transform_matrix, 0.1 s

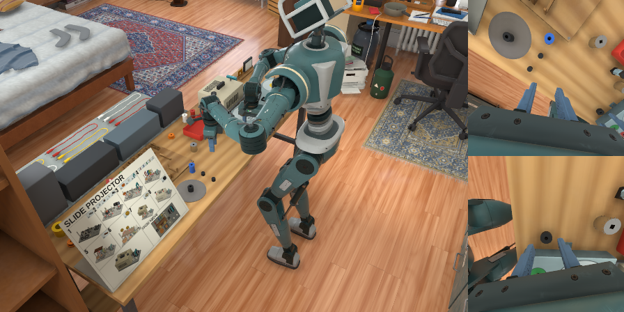R 261 100 60, 0 0 -100, 97 25 0, 46. L 274 397 150, -1 -1 -100, 38 -92 0, 37. Base. Camera -457 1410 1201, 39 -63 -67, -85 -52 -1
right matrix: -0.253 0.968 -0.002 0.261 0.968 0.253 0.002 0.100 0.002 -0.001 -1.000 0.060; gripper: 0.046
left matrix: 0.923 0.384 -0.007 0.274 0.384 -0.923 -0.006 0.397 -0.009 0.003 -1.000 0.150; gripper: 0.037
base: 0.000 0.000 0.000

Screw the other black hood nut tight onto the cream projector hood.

right matrix: -0.257 0.966 -0.002 0.262 0.966 0.257 -0.001 0.099 0.000 -0.002 -1.000 0.044
left matrix: 0.923 0.385 -0.007 0.274 0.385 -0.923 -0.006 0.396 -0.009 0.003 -1.000 0.150
